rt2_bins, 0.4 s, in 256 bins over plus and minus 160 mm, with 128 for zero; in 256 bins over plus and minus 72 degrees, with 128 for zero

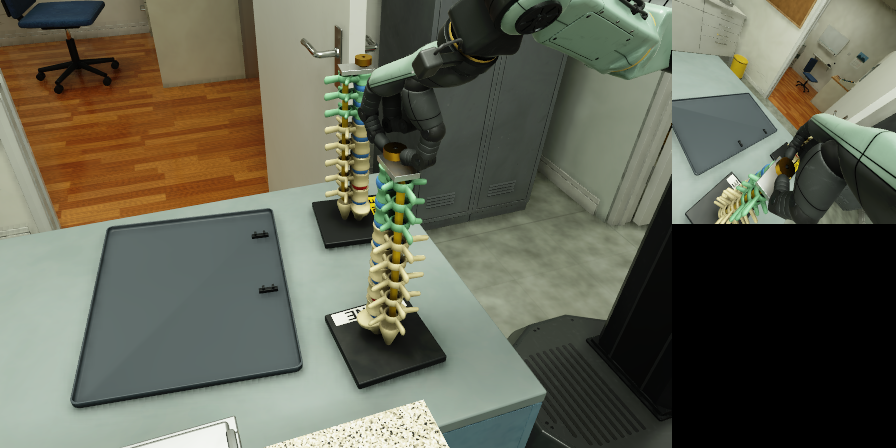R 706 70 339, 1 1 -100, 28 -96 0, 13, tips 22 34 128, 24 79 130, 8 54 76, -13 52 68. Base. Camera 974 610 686, -26 -75 -60, -95 32 0

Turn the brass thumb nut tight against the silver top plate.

0 129 127 128 128 128 183 217 128 125 128 128 130 127 128 128 128 128 128 128 128 128 128
